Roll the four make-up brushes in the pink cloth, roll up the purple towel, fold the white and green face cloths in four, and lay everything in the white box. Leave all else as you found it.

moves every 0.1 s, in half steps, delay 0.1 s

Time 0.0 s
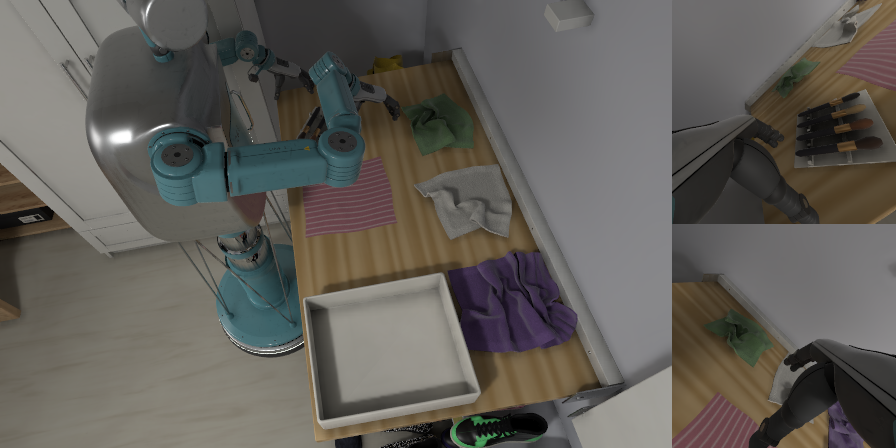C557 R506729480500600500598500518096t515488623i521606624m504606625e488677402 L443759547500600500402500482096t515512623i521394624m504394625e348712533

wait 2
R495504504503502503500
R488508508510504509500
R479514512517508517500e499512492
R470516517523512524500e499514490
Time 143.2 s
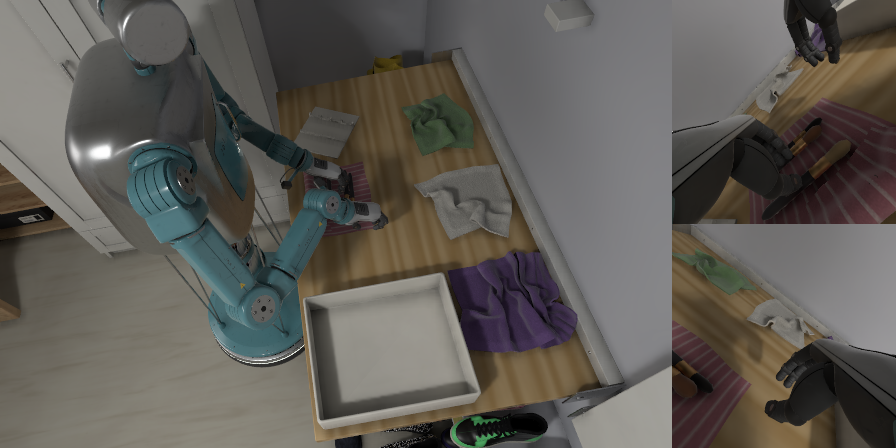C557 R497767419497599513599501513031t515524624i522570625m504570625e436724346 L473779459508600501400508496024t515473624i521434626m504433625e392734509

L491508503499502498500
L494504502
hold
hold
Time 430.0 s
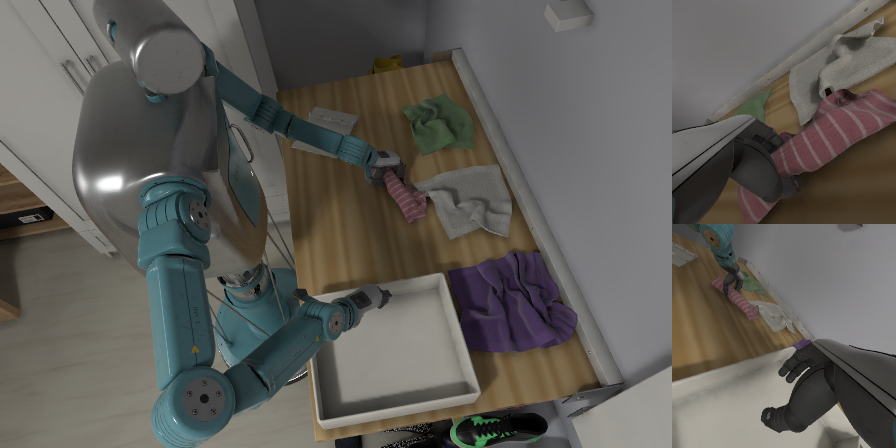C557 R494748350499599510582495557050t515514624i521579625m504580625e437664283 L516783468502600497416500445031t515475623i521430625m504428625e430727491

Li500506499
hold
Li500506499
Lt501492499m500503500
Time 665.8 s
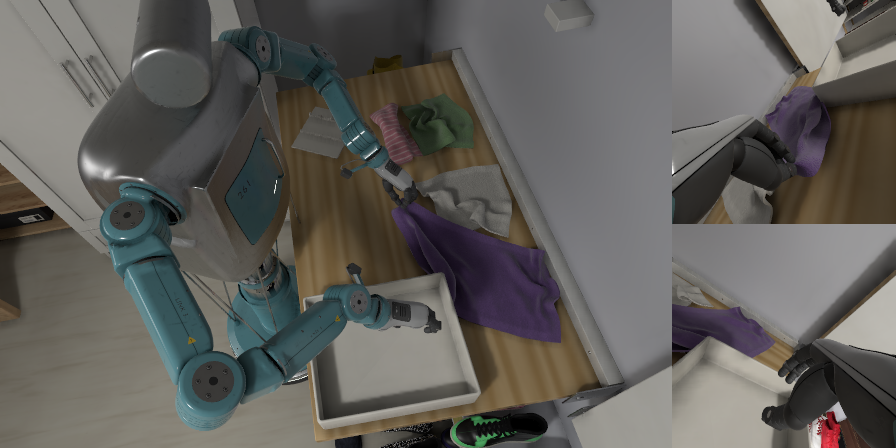C557 R519742338511599508599490490048t515516624i521578625m504578625e439670290 L520761433510599489414514549000t516458623i521444625m504446623e468709518

L491500512
L498500505i500516493m500506498
Lt503480491
hold
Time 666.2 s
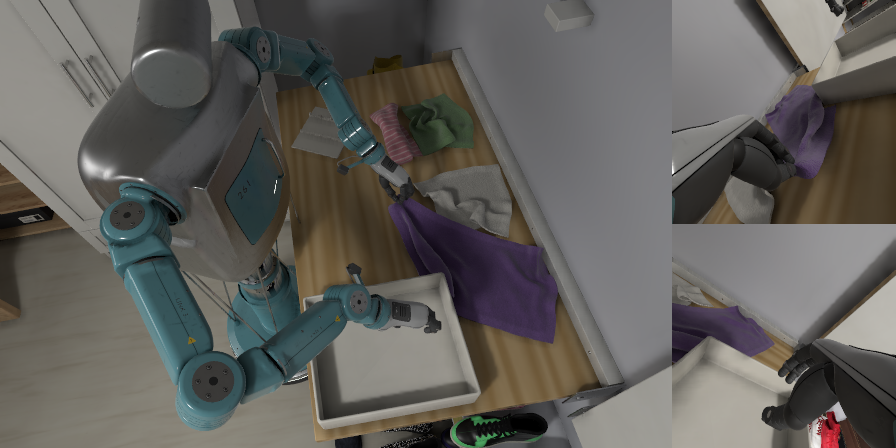C557 R519742338511599508599490490048t515516624i521578625m504578625e439670290 L519761435509599489414514549000t516458623i520445625m504447624e467708520

hold
Lt502479491
hold
Li500517493
Lm501506497
Lt502479490m501507497
hold
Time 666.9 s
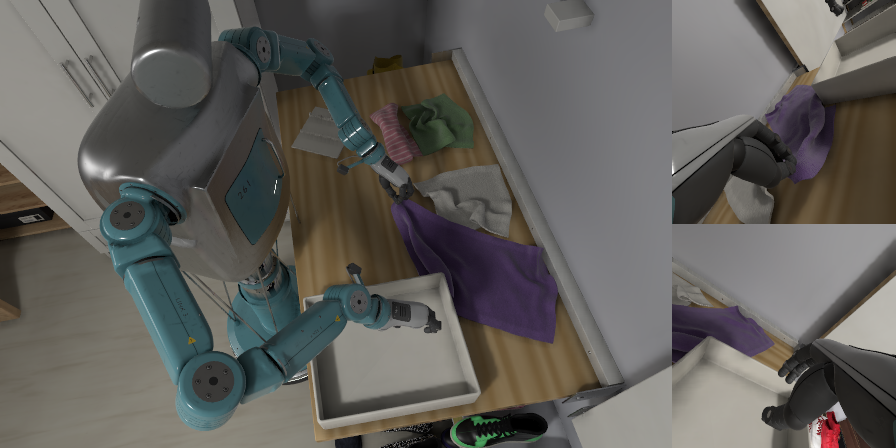C557 R519742338511599508599490490048t515516624i521578625m504578625e439670290 L519761435509599489414513549000t516455622i524449624m504446624e467708520

hold
hold
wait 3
B500500506
B500500521
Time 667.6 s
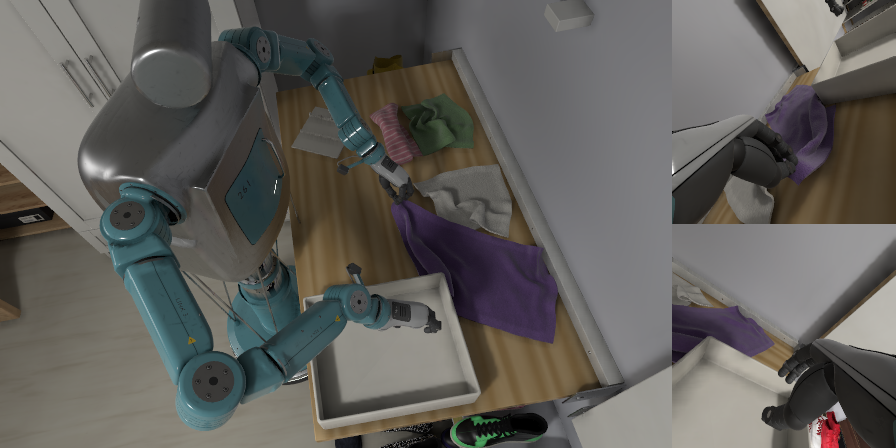C557 R520742338511599508599490490048t515516624i521578625m504578625e440670290 L519761435509599489414513549000t516454622i524449624m505446625e466708520

B500500538
B500500551
B500500555
B500500549
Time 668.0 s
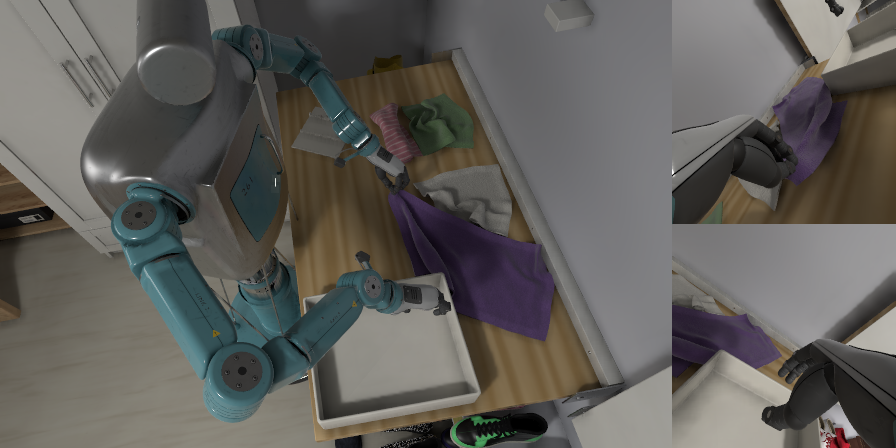C557 R528742353510599509599490502048t515516624i521578625m504578625e457670296 L516761448511599490408513538000t516454622i524449624m505446625e451708527

B500500535
B500500516
hold
hold
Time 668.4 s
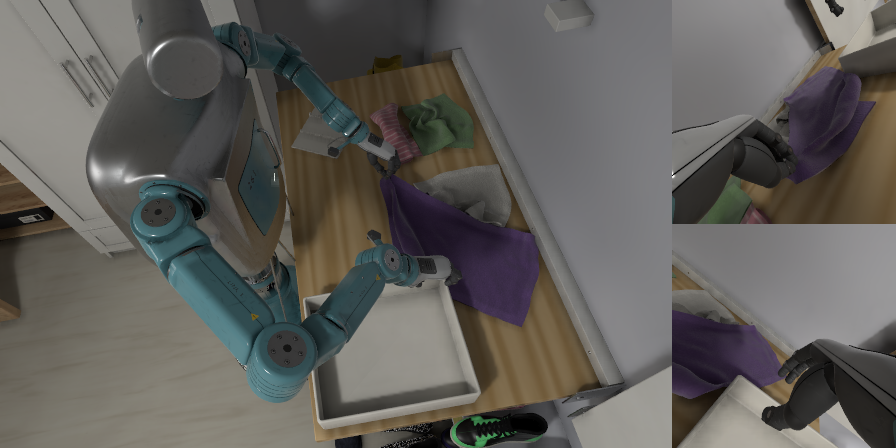C557 R533742363509599510599490511048t515516624i521578625m504578625e465670300 L513761458511599491405514529000t516454622i524449624m505446625e444708530

hold
hold
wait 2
L501500497 B500500501
L502500493500502500500 B500500504
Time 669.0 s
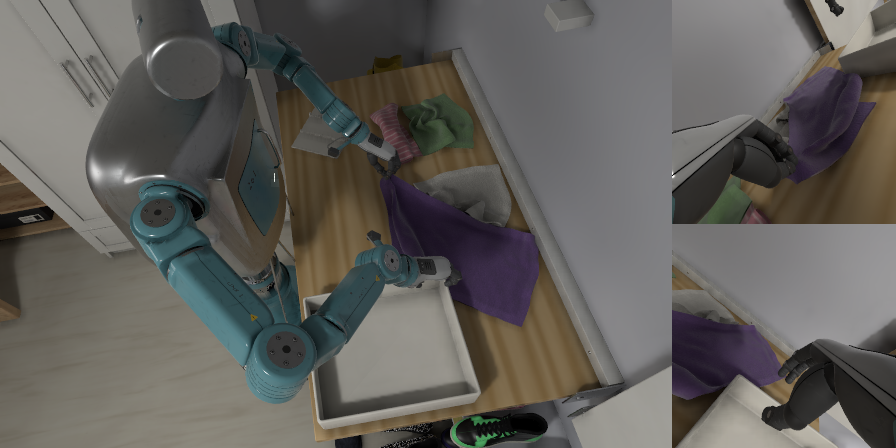C557 R533742363509599510599490511048t515516624i521578625m504578625e465670299 L513761457511599491405513530000t516454622i524449624m505446625e444708530

L505500490500504500500 B500500507
L505500485500504500500 B500500510
L508500482500504500500 B500500512
L509500478500506500500 B500500515
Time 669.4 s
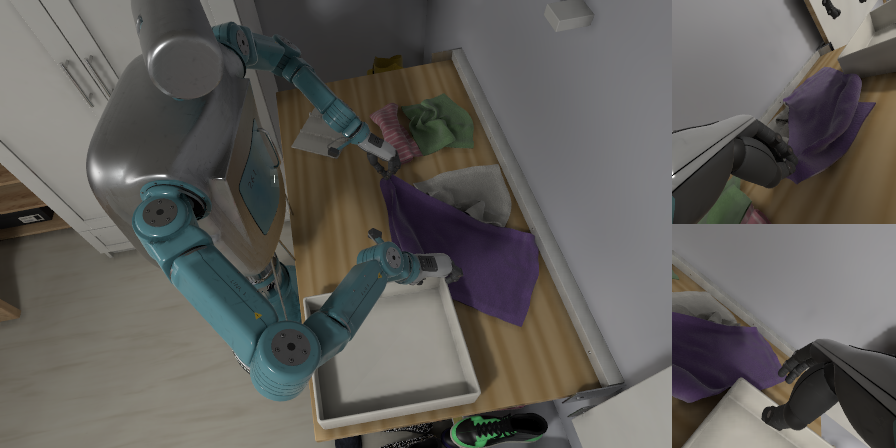C557 R535742366509599510599490514048t515516624i521578625m504578625e468670301 L513761457511599491405513530000t516454622i524449624m505446625e443710529

L510500473500508500500 B500500517
L511500471500508500500 B500500519
L513500470500508500500 B500500520
L512500468500508500500 B500500522
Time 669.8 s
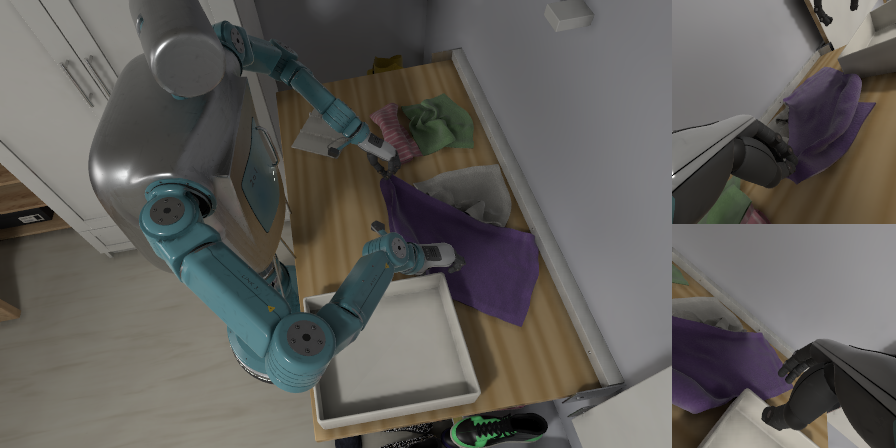C557 R537742373508599510598490518048t515516624i521578625m504578625e475670305 L513761457511599491405513530000t516454622i524449624m505446625e440712527

L511500466500510500500 B500500522
L513500466500510500500 B500500523
L513500466500510500500 B500500523
L513500466500510500500 B500500522
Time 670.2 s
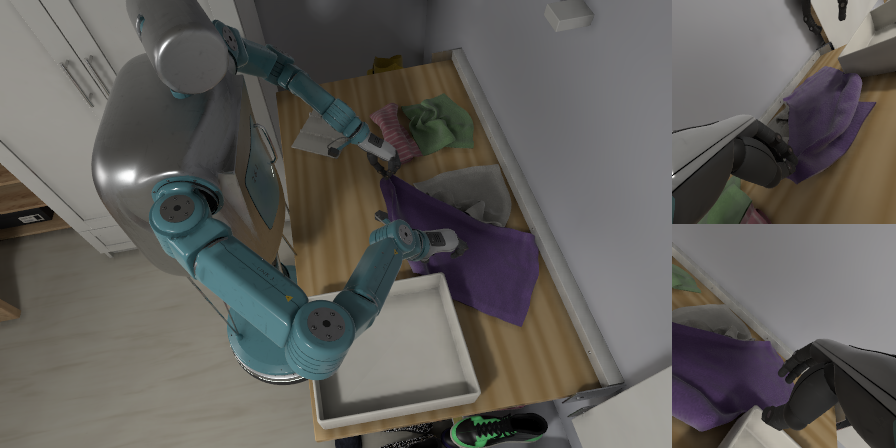C557 R540742383507599511596490526048t515516624i521578625m504578625e482670310 L513761458511599491405513530000t516454622i524449624m505446625e437714525

L512500468500508500500 B500500521
L512498468500508500500 B500500520
L509500471500508500500 B500500518
L510498473499508498500 B500500517
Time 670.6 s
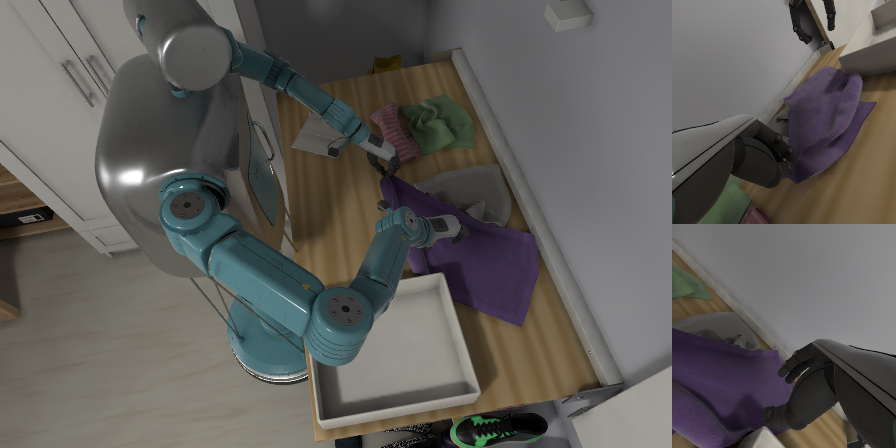C557 R541742390507599511594490531048t515516624i521578625m504578625e489670314 L513761457511599492405513530000t516454622i524449624m505446625e435716523

L509500478500506500500 B500500515
L507500483500504500500 B500500512
L506500487500504500500 B500500509
L503500490 B500500506
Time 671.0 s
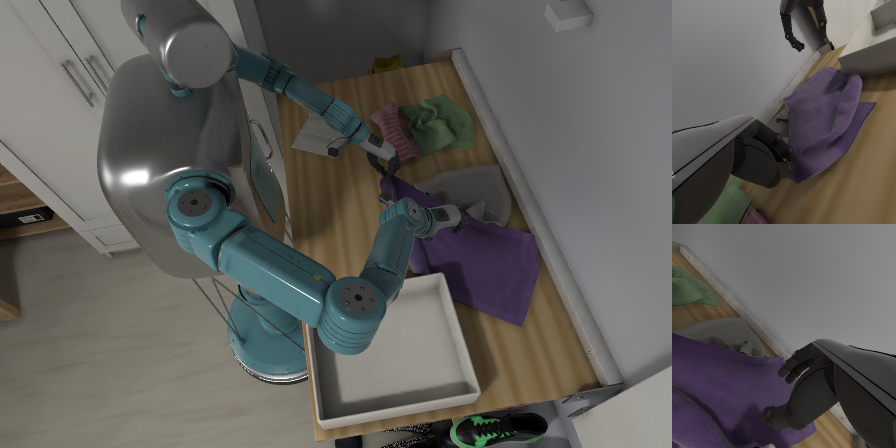C557 R542742396506599512593490535048t515516624i521578625m504578625e493670317 L513761458511599492405513530000t516454622i524449624m505446625e433716521

L502500493 B500500503
hold
hold
hold
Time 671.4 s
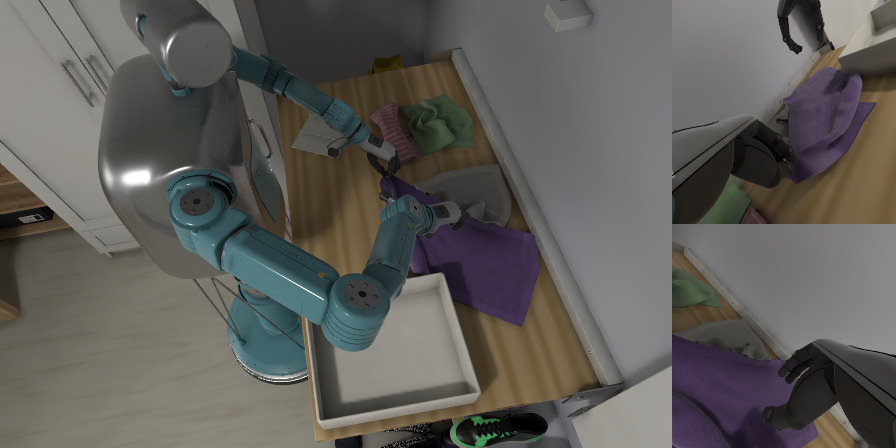C557 R543742397506599512593490536048t515516624i521578625m504578625e493670318 L513761457511599491405513530000t516454622i524449624m505446625e433716521

L500500500
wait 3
R491504503500494500500
R479510507500488500500t500501500
R465518510500480500500i500499500m500499500
R458524513498474501500t500502500i500498500m500498500
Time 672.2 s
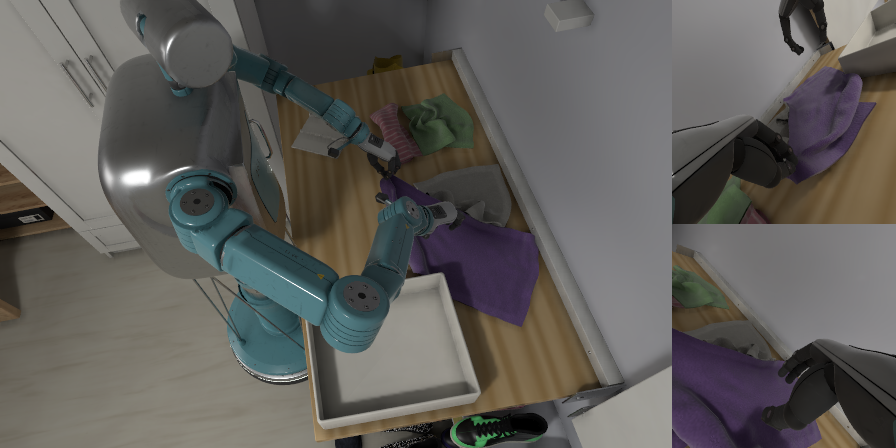C557 R537745398505599512589490545047t515516624i521578625m504578625e492671317 L513761457511599491405513530000t516454622i524449624m505446625e433717521

R457526516498470501500t501504500i500497500m500499500
R459528517498470501500t500501500i500499500m500498500
R460530514498470501500m500499500
R460532514499470503500t500500499i500499500m500500501
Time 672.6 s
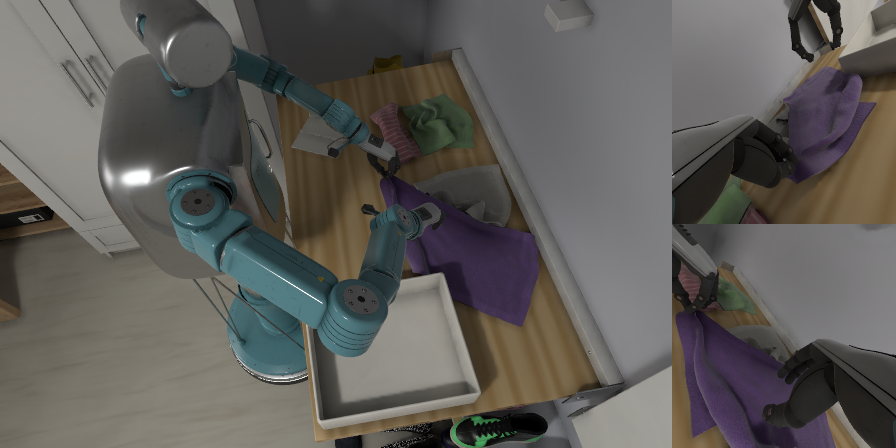C557 R529750401502599511577491564043t515518624i521576625m504576625e492673317 L513761457511599491405513530000t516454622i524449624m505446625e433717521

R463532515499472503500t500500499m500499500
R466532517498472501500t500501500e510500516
R469534515498472501500t500500501
R472534516498470501500
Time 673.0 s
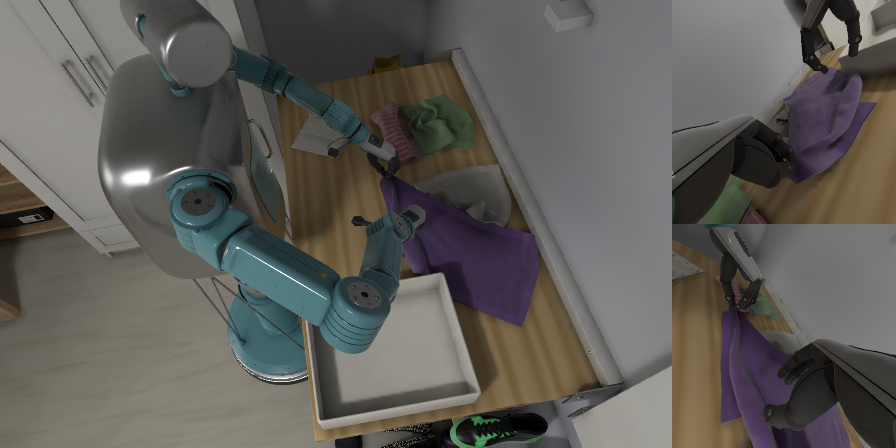C557 R522756404500599510564492576042t515518624i521575625m504575625e493673319 L513761457511599491405513530000t516454622i524449624m505446625e433716521

R472538516496468501500i500501500
R473538518496466501500
R473540520496464501500
R475540520496464501500
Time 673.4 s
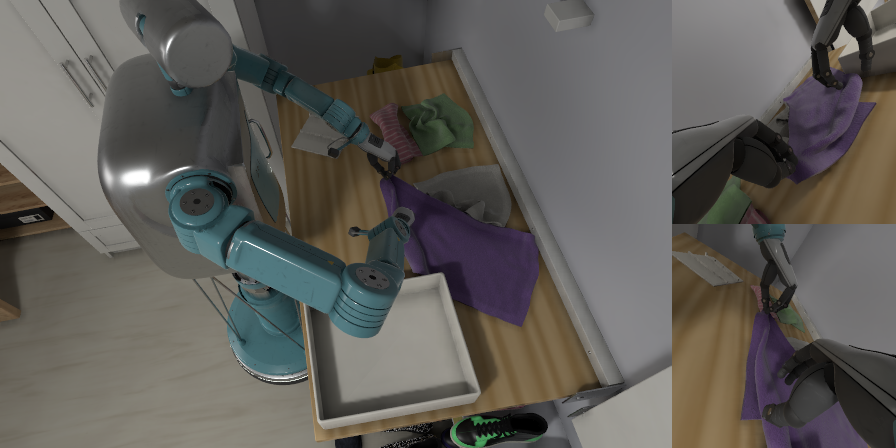C557 R516765408497600507544495590042t515518625i521576625m504575625e497673327 L513761457511599491405513530000t516454622i524449624m505446625e433716521

R478542516494468500500
R482544515494474500500
R489550510496482501500
R496552506498490501500
